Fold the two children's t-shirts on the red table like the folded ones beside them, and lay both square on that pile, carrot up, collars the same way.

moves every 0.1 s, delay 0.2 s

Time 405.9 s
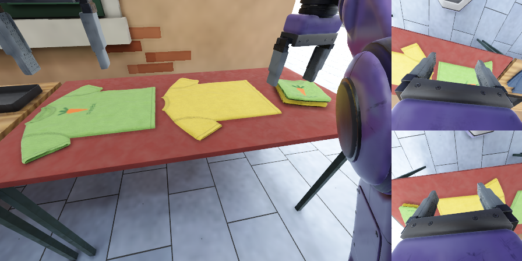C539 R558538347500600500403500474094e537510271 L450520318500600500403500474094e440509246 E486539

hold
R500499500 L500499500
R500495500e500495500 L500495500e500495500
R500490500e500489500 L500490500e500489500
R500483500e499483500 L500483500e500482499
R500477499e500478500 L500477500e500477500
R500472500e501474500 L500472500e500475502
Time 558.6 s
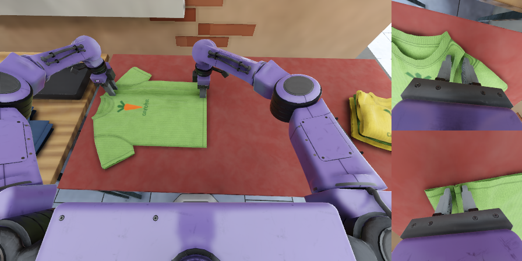C562 R509646380500600500497500400020e559575315 L403646383500600500502500600020e403562304 E500562

hold
R500504501499500500495 L500505501499500500495
hold
R501504501500500500497 L500505501499500500497
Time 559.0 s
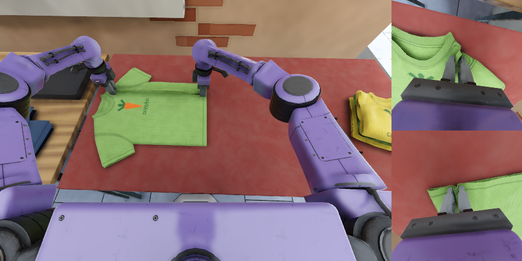C562 R509646380500600500497500400008e559575315 L403646382500600501502499600008e403562304 E500562

hold
R500504501500500500497
hold
L499504500500501500497
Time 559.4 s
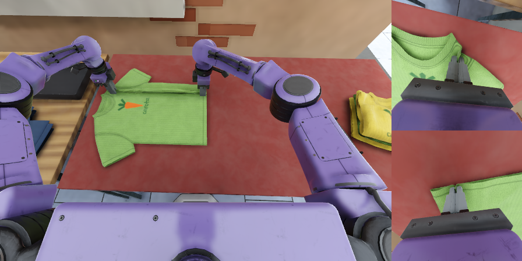C562 R509646380500600500497500400004e559575315 L403646383500600500501500600004e403562304 E500562

R500505501500500500504
L499505500
R501504501 L500505500499500500504
hold
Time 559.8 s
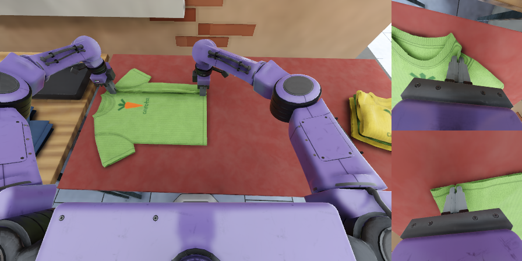C562 R509646380500600500497500400004e559575315 L403646383500600501502499600004e403562304 E500562

hold
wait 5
R500500501 L499501500501500500500
R500496501501500500500 L499497500
R500492501 L499492501502500500500
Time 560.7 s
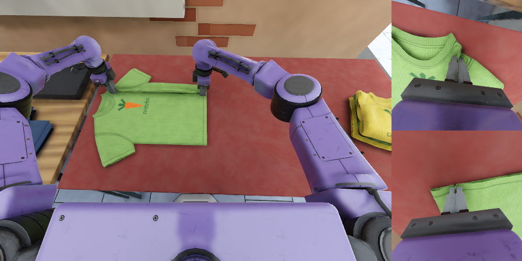C562 R509646380500600500497500400004e559575315 L403646383500600500502500600004e403562304 E500562

R501488501502499500500 L500488501502500500500
R501484501503499500500 L500484501503500500500
R501482501 L500482500503500500500
R500481502503500500500 L500481501503501500500
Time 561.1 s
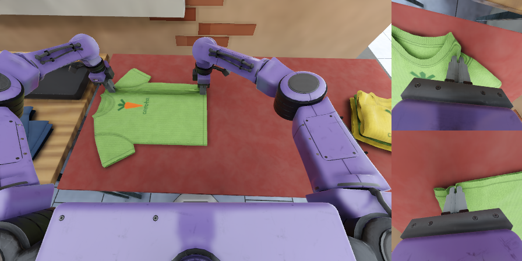C562 R509642380500600502498502400004e561572314 L403642382500600503502497600004e401559302 E500562

R500480502503500500500 L500480502503501500500
R500478502504500499500 L500478502504500500500
R501476502505500500500 L501476502505500500500
R502473503507500500500e513485499 L502473502507500500500
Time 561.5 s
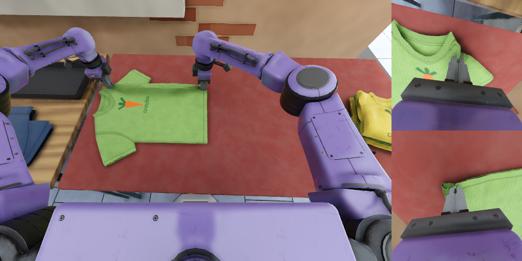C562 R509637380500600506498506400004e563569314 L403637383500600506503494600004e400556300 E500562

R503471503508500500500e516485498 L503471503508500500500
R504469504508500500500 L504468503508500500500
R505467504508500499500 L505466504508500500500
R507464506508500500500 L506464505509500499500e490486485
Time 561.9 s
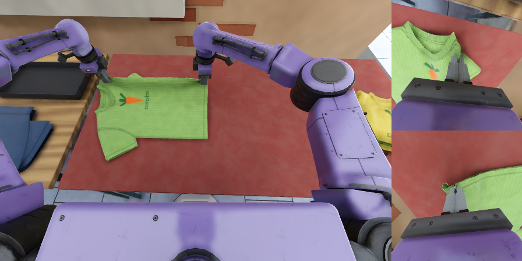C562 R510628381500599513498513401004e567564314 L404628384500599514502486599004e397550296 E500562

R508462506509500500500 L508463505509500499500
R509461506509500500500 L509461506509500499500
R509460506509500499500e514481493 L510460506509500500500
R511460507509500499500e513482493 L510459507509500500500
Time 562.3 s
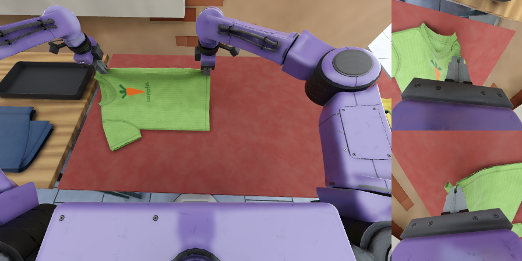C562 R512616383501597523498523403004e572557313 L406616385500597524502476597004e394545292 E500562

R511459508510500500500e513484494 L511459507510500500500
R511459509510500500500 L511460508510500500500
R511460509510500500500 L512460509510500500500
R512460510510500499500 L512460510509500500500
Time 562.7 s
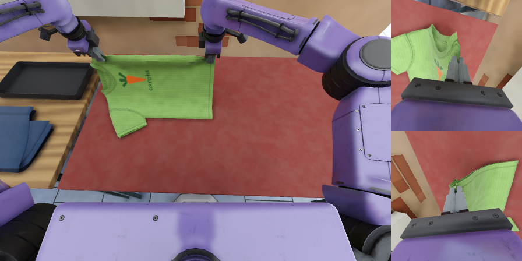C562 R515602386501594533498533406004e576551311 L409602387500594534502466594004e393540288 E500562

R513460512509500500500 L513460511509500500500
R515460514509500500500e508489494 L515459513509500500500
R517459515509500500500e508491494 L516459514509500500500
R518459516509499499500e507492495 L518459516509500499500
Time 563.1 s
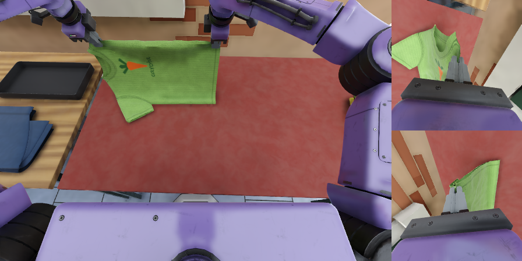C562 R519589389501590543498543410004e579545308 L413589391500590544502456590004e394535285 E500562

R518459517509499499500e505491495 L519460516509500499500
R519461518509500500500e504492496 L519461517510500500500
R518464519509500500500 L519463517510500500500
R519466519509500500500 L518466518509499500500
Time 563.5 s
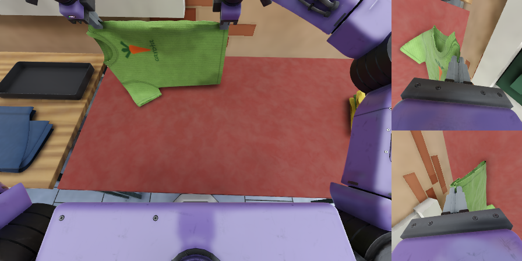C562 R526574395501585553499553415004e582542306 L420574397501584554502446584004e399530286 E500562

R518469518509500500500 L518469517508499500500
R517473517508500500500 L517473517508500500500
R515476516508500500500 L516476516508500500500
R514479515507500500500 L514478515507500500500e511500508
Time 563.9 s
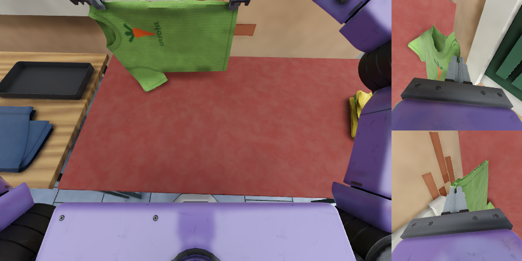C562 R531564401501580560499560420004e582540305 L425564402500580560501440580004e403528288 E500562

R513481515506500500500 L513481514506500500500
R513483514505500500500 L512483513505500500500
R512485514505500500500 L512485513505500500500
R511486513505500499500 L512486513505500500500
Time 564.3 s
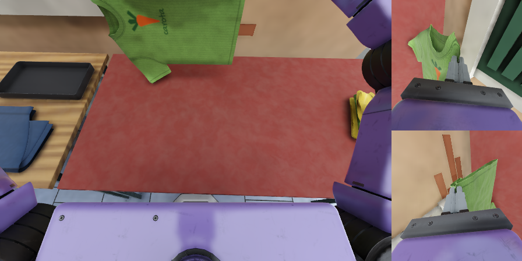C562 R536557406501575566499566425004e583539304 L430557407500575566501434575004e407527290 E500562

R511487512505500499500 L512487512505500500500
R510489512504500500500 L511489511504500500500
R510490511504500500500 L509491510504500500500
R509492511504500500500 L509492510504500500500
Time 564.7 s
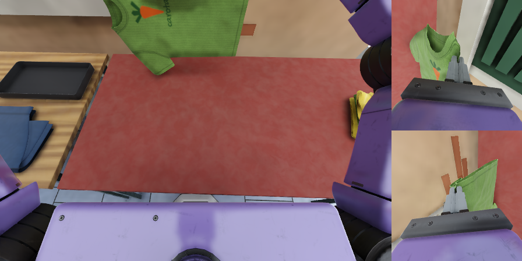C562 R540552411501572570500570428004e582538304 L434552411500571570501430571004e411527293 E500562

R508493510504500500500e499504503 L507493510
R506496506 L506495507
R503498503
L501500501501500500500
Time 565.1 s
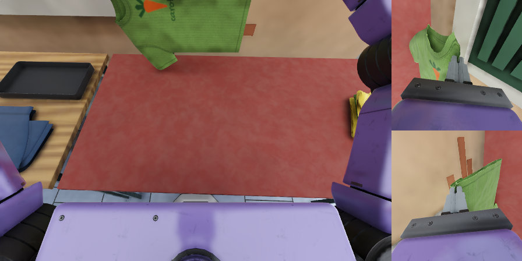C562 R543550414501569572500572431004e581538305 L437550415500569573501427569004e415527295 E500562

hold
hold
L500499499
hold
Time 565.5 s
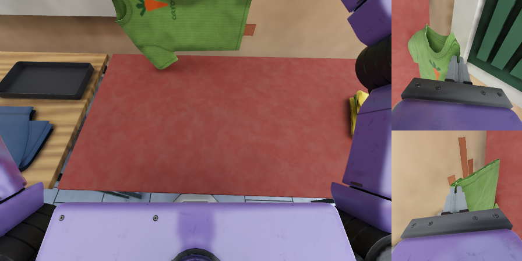C562 R543550415501568573500573432004e581539305 L437550415500568573501427568004e416528295 E500562

hold
L500499499
hold
hold
hold
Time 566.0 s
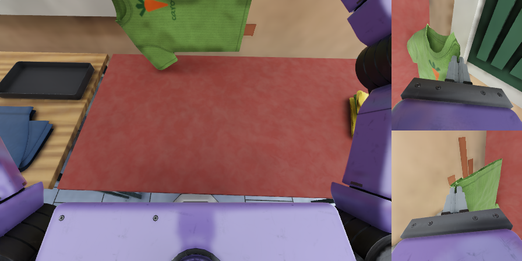C562 R543550415501568573500573432004e581539305 L437550415500568573501427568004e416528295 E500562

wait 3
R500503493499500500500 L500503494499500499500
R500507487 L500507488
R501510481498500500500 L499510482498500499500
R501512478498500500500 L499511479498500500500
R500513476497500500500 L500512478497500500500
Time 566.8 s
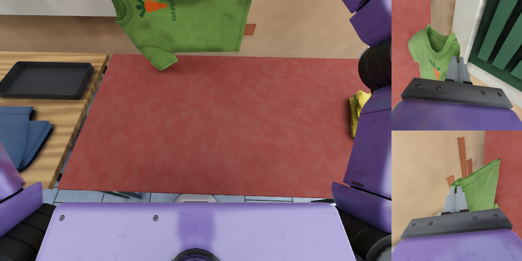C562 R543551412501569572499572431004e585539304 L437551413501569572501428569004e413526293 E500562

R500515476497500500500 L499514478497500500500
R500516476496500500500e519503493 L499516477496500500500
R500517476496500500500 L499518476496500500500
R500518475495500500500 L500518475496500500500
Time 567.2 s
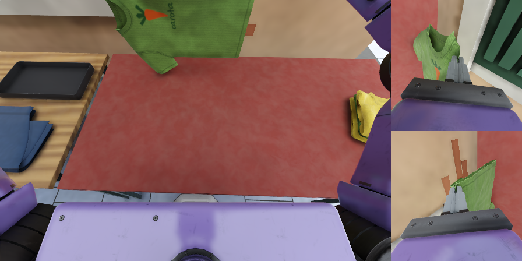C562 R543555406501571571499571429004e590539302 L437555407501571571501429571004e409524289 E500562

R500519474495500500500 L500519475496500500500e485499487
R500520473495500500500 L500520474495500500500
R500522472495500500500 L499521473495500500500
R500523472495500500500 L499522473494500500500
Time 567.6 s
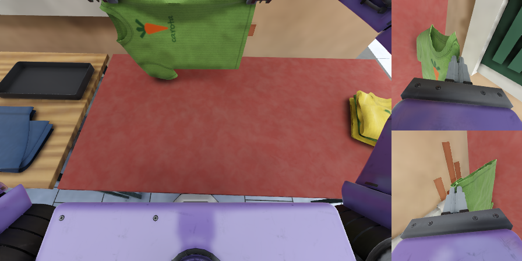C562 R543561398501574567499567426004e596540299 L437561399501574568501432574004e404523284 E500562

R500524472494500500500 L499524472494500500500
R500524471494500501500e514505493 L500525471494500500500
R500525471494500501500e514506493 L500526471494500500500
R500526471494500500500e514507493 L500526470494500500500
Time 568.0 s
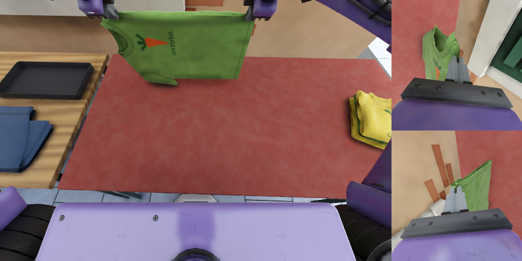C562 R543568388501578563499563422004e602540296 L437568390501578563501437578004e400523280 E500562

R499527470494500500500 L500527470494500500500
R499528470494500500500 L499528469494500500500
R499528469494500500500 L499529469494500500500e488505489
R499529469493500500500 L500529469493500500500e488506490
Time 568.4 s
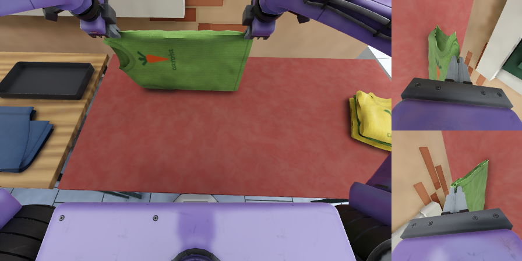C562 R543577379501582558499558418004e606543293 L437577380501581558501442581004e396523275 E500562

R500530469493500500500 L500529468493500500500
R499529469493500500500 L500529468493500501500
R500529469493500500500 L499529468494500500500
R499529468493500500500 L499530468493500500500
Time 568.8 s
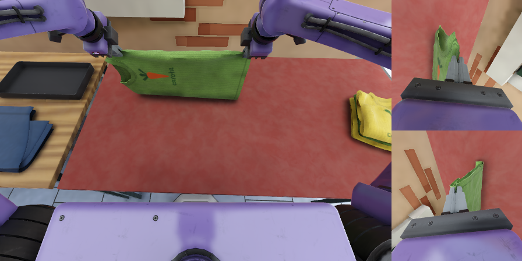C562 R543587368501585552499552415004e610544291 L437587370501585552501448585004e392524272 E500562

R500529468493500500500e510509494 L499529468493500500500
R499529467493500500500 L500529468493500500500
R500529467493500500500 L500529468493500501500
R500529467493500500500 L500529467493500500500e491507494
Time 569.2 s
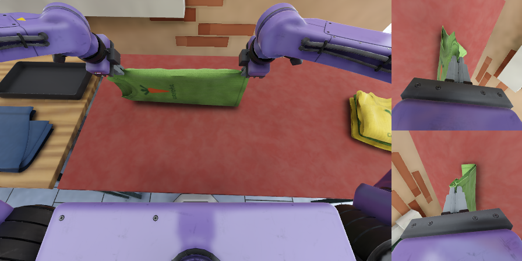C562 R542597358501589546499546411004e613546288 L437597359501589546501454589004e389525268 E500562

R500529467494500500500 L500529467493500500500e491508495
R499529467494500500500 L499529467494500500500e491509495
R499529468494500500500 L499529468494500500500e493507495
R499529469493500500500 L499529469494500500500e494506496
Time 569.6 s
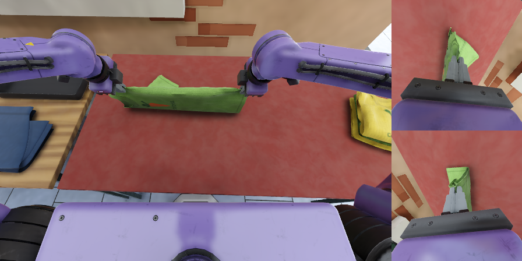C562 R542606347500592539499539408004e616549287 L437607348501592539501461592004e386527266 E500562

R500528469493500500500 L500528469493500500500e495506497
R500527470493500500500 L500527470493500501500e495506498
R500526471494500500500 L500526471494500500500e496506499
R499525473494500500500 L500525472494500500500e496506500
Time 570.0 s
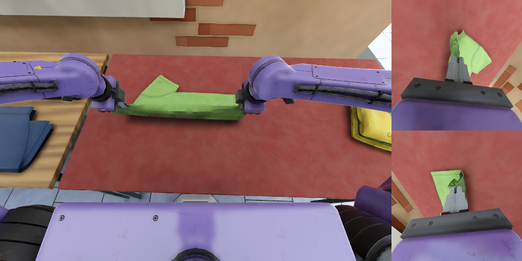C562 R542616336500595532499532405004e618551286 L437616338501594533501467594004e384530264 E500562

R500524474494500500500 L500524474494500500500e497505501
R500523476494500500500 L499523476494500500500
R500522477495500500500 L499522477495500500500
R500521478495500500500 L500521479495500500500
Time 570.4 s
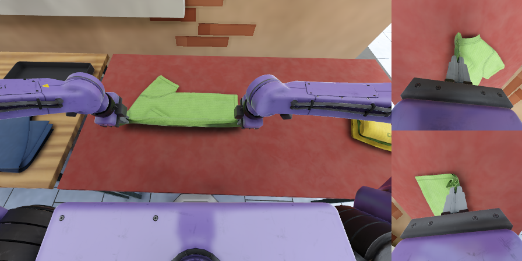C562 R542625327501597526499526403004e619554285 L437625328501596526501474596004e382532264 E500562

R499519480495500500500 L500520480495500500500
R500518482495500500500 L500518482496500501500
R500517484496500501500 L500517483496500500500
R500516485496500501500e502510501 L500516485496500500500e498506504
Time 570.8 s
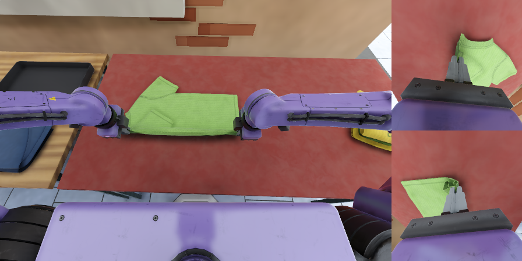C562 R542632320501598521499521402004e620556285 L436632321501598521501479598004e382533265 E500562

R500515485 L500515486496500500500
R500514486497500500500 L500514487
R500513488497500500500 L500512488497500500500
L500509491
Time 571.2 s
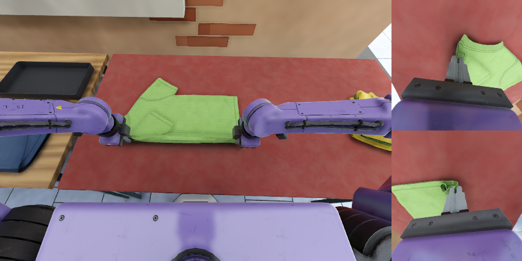C562 R542637314500599516499516401004e620559286 L436638316501599516501484599004e381535266 E500562

R499504496
hold
hold
hold
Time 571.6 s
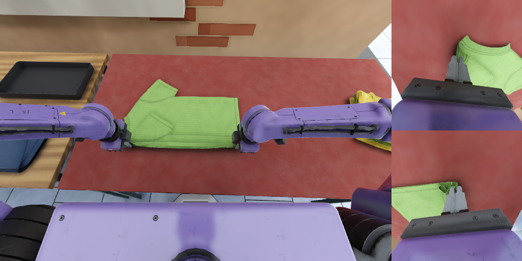C562 R542641311500599514499514401004e620560286 L436641313501599514501486599004e381535267 E500562

hold
hold
hold
L499500501
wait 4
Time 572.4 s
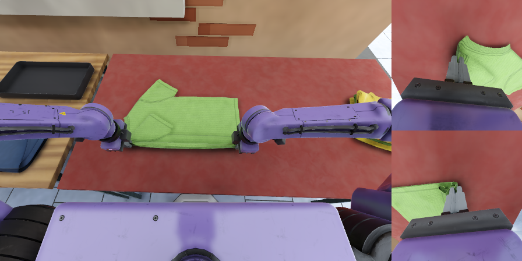C562 R542641311500599514499514401004e620560286 L436641313501599514501486599004e381536267 E500562

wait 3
R500499499498500500540 L500500499498500500540
R500499498495500500500 L500499498495500501500
R501498497493500500500 L499498497492500501500
R501498497491500500500 L500497496491500501500
R501498497490500500500 L500496496490500500500
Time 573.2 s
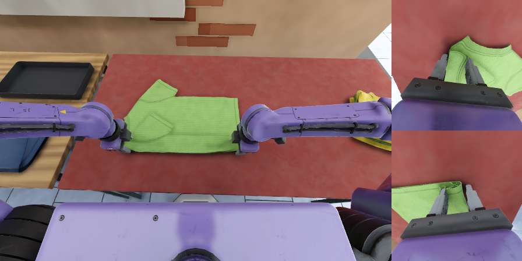C562 R542641311500599510499510401044e620560286 L436641313500599511501489599044e382535268 E500562

R500497497490500500500 L500496495490500500500
R499497497490500500500 L499496496490500500500
R499497497492500500500 L499497496492501500500
hold
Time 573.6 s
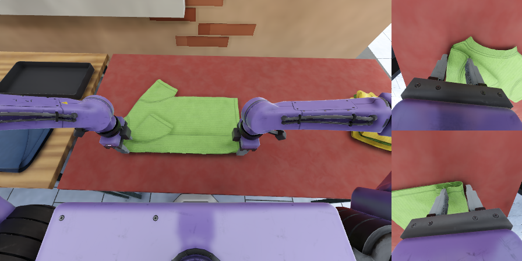C562 R542640310500600499499499400044e619559287 L436640311500600500501500600044e383534270 E500562

R500499499497500500500 L500499499497500500500
hold
hold
hold
